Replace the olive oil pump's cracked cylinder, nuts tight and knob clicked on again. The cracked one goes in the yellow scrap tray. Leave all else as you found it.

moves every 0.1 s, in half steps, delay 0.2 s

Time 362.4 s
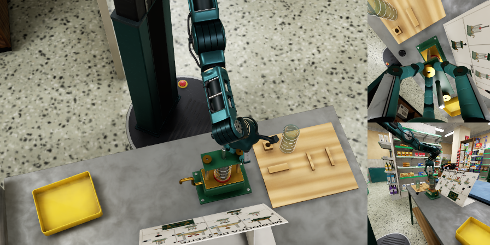C561 R533861426500600500430500428025t500479652i518511652m482510652e509785476

R499502501500594500500
R500500500500606500500t500499500i502501500m499501500
R500500503500612500500t500498501i502501501m498501501
R501500501499614499500
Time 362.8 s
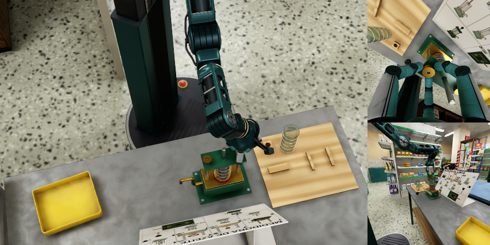C561 R533861426500600500404500473029t500477652i520512651m480511651e507796485

R501500501499590499500t500503501i497498501m502499501
R501500501499544499500t500505500m503498501
Rt500505500i495497500
R500502500499502501500t500501500i499499500m502499500
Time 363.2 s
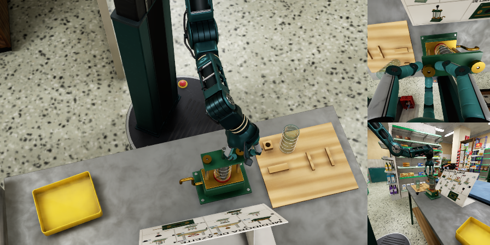C561 R533861426501600500409500541030t500477653i520512653m480512652e505807498

Rt500504498i493496497m505497497
R499500501501498501500t500507497i491495495m508495496
R499500501501472501500t500508497i490494495m508495496
R499500501500432500500t500509496i489494494m509495495
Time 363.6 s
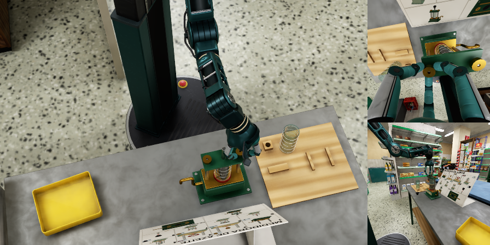C561 R533861426500600500410500543024t500480652i518510653m483510652e505808499

R499500501500400500500t500510495i488493493m511494494
R499500501500388500500t500511495i487492493m511493494
R500498500501390499500t500512494i485491492m513492493
R500498500503398500500t500513494i484490491m515491492
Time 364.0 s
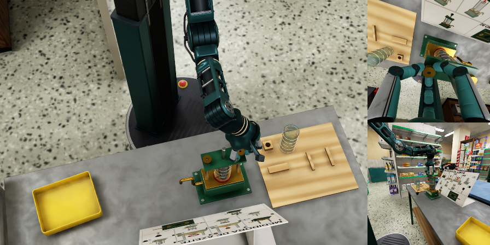C561 R533861426499600499402499481022t500481652i517510652m483510651e506800489

R500498500501410501500t500514493i483490490m516491491
R500498500500444500500
hold
Rt500509496i489493494m510494495
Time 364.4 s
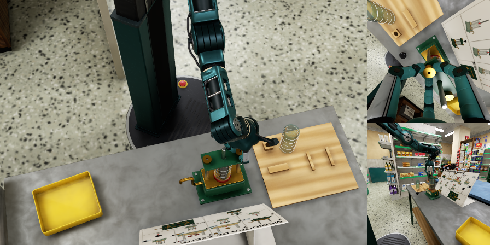C561 R533861426500600500428500430021t500482651i516510652m483510651e509788478

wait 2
Rm510493495
Rt500505498i494496497m505497497
R499498499500502500500t500501500i500500501m501500500
Rt500499500i501500500m499500500
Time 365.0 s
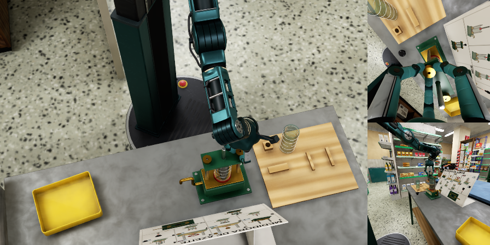C561 R533861426500600500431500428022t500481652i517510652m483510651e510785476

R499498499500500500500t500498500i501501500m499501500
R499500499500518500500t500498499i502501499m498501499
R499500499500554500500t500498499i502501499m498501499
R499502501500582500500i502501500m498501500
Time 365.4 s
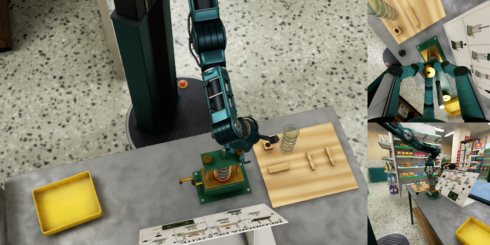C561 R533860426500600500427500432027t500478652i518511652m481511652e509786477

R499500504500600500500t500499500
R500500503500610500500
R502500504500614500500t500499500i501501500
R501500501499606499500t500498501i499499501m500500501
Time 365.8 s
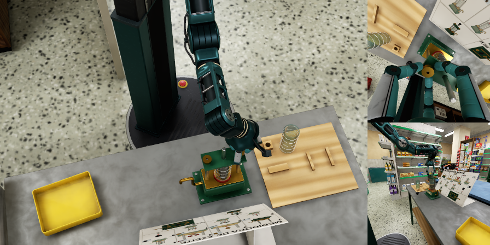C561 R533861426500600500401500483030t500477651i520512652m480512651e506798486

R501500501499566499500i497498501m502499501
hold
R500500500500504500500i496498500m504498500
Rt500501500i498499499m501499500
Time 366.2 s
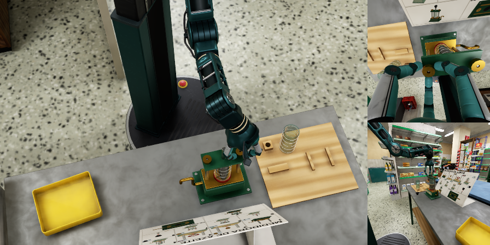C561 R533860426500600500409500542030t500475652i519511653m480512652e505808498

Rt500505498i494496496m506497497
R501502501500490500500t500511496i487493493m512493494
R501502501499454501500t500515494i482489490m518490490
R500500500499414501500i482489490
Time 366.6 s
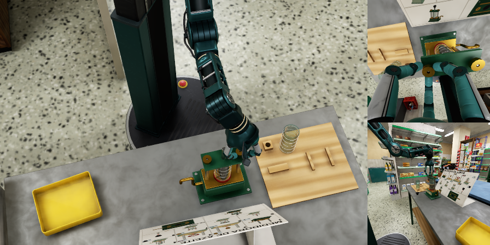C561 R533861426500600500408500540023t500479651i516509652m483510651e505808498

R501500499501392501500t500511495
R501498499503386500500
R503498500501394499500
R503500500500402500500
